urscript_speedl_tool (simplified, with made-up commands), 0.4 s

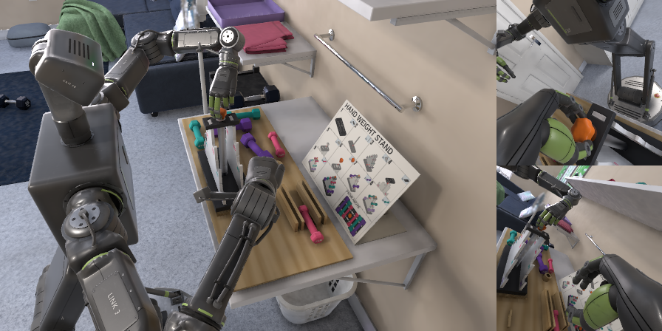R 24 594 612, 8 88 46, 15 -47 87, 35, tips 15 22 124, 24 72 125, 6 72 125, -10 40 66, -21 39 60. L -94 640 999, 0 100 0, 27 0 96, 33, tips 16 -23 124, 25 -70 125, 6 -72 125, -10 -43 56, -22 -42 51. Base. Camera 953, 0 66 75, 100 1 0

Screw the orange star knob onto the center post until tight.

right: speedl(in_tool([0.000, -0.001, 0.000, 0.00, 0.00, 0.00]), a=5)
right: rq_move(161)
right: set_thumb([0.000, 0.000, 0.000])
right: set_index([0.000, 0.000, 0.000])
right: set_middle([0.000, 0.000, 0.000])
right: set_ring([0.000, 0.000, 0.000])
right: set_little([0.000, 0.000, 0.000])
left: speedl(in_tool([-0.003, 0.001, 0.000, -0.01, 0.00, 1.55]), a=5)
left: rq_move(161)
left: set_thumb([-0.002, 0.038, 0.007])
left: set_index([0.004, -0.025, 0.004])
left: set_middle([0.000, -0.022, 0.005])
left: set_ring([0.000, 0.000, 0.000])
left: set_little([0.000, 0.000, 0.000])
set_base([0.000, 0.000, 0.000])
